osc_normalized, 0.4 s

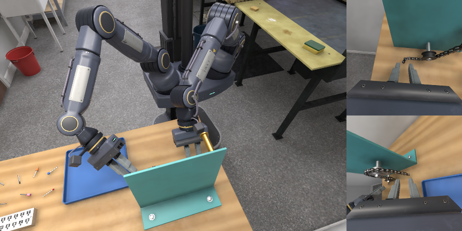R 518 -449 88, 64 48 -60, -9 -73 -67, 22. L 544 -236 50, 57 -7 -82, -12 -99 0, 22. Camera 812 -408 674, -60 22 -77, 38 92 -3

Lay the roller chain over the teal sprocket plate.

[-0.244, 0.032, 0.249, -0.354, 0.041, -0.005, 0.59, -0.248, 0.029, 0.338, 0.000, 0.000, 0.000, 0.59]
